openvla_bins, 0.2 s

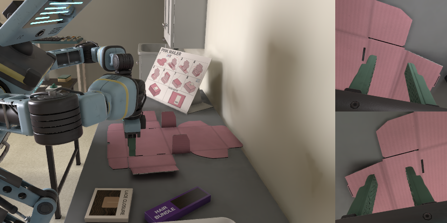R -119 119 991, -5 88 47, -19 -47 86, 45. L -186 -10 1333, 2 97 23, -19 -23 95, 45. Base. Camera 538, 2 -94 -35

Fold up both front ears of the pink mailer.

111 134 123 127 128 128 103 110 132 128 130 127 127 104 128 128 128
